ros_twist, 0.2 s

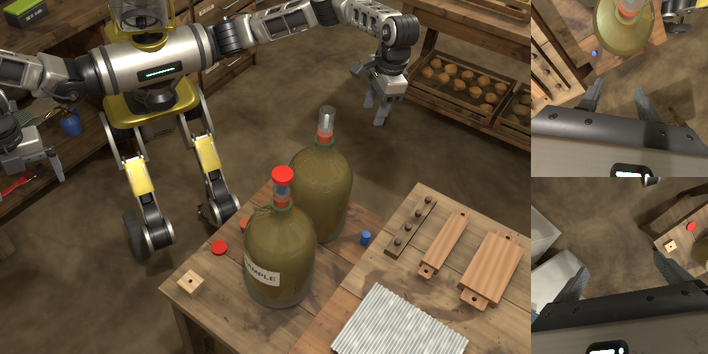R 381 -355 378, 0 0 -100, 0 100 0, 110. L 489 396 370, -3 -9 -100, -97 23 0, 54. Base. Camera 1160 -209 1116, -60 29 -75, 44 90 0

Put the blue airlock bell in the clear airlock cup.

right_twist: {linear: {x: 0.000, y: 0.000, z: 0.000}, angular: {x: 0.00, y: 0.00, z: 0.00}}
right_gripper: {position: 0.110}
left_twist: {linear: {x: 0.019, y: 0.042, z: -0.148}, angular: {x: -0.42, y: 0.07, z: 0.52}}
left_gripper: {position: 0.054}
cmd_vel: {linear: {x: 0.000, y: 0.000}, angular: {z: 0.00}}
